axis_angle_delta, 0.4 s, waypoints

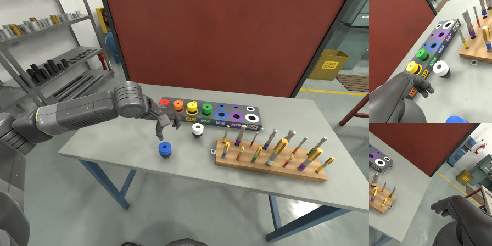R 327 -508 354, 0 0 -100, 100 0 0, 96, tips 15 -12 123, 21 106 124, 4 106 125, -13 107 122, -28 104 102. L 450 171 114, 0 1 -100, -90 43 0, 62, tips 15 -8 125, 24 -85 125, 6 -85 126, -10 -40 66, -21 -39 59. Base. Head 14 42. Camera 93 18 534, 69 18 -70, 24 -97 -1

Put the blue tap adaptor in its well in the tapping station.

right position: -0.1 0.0 0.0
left position: -4.0 0.8 -1.3; rotation: -0.05 0.00 -1.00 7.9; thumb: 0.0 0.0 0.0; index: 0.0 -0.1 0.0; middle: 0.0 0.0 0.0; little: 0.0 0.1 0.1
base: 0.0 0.0 0.0
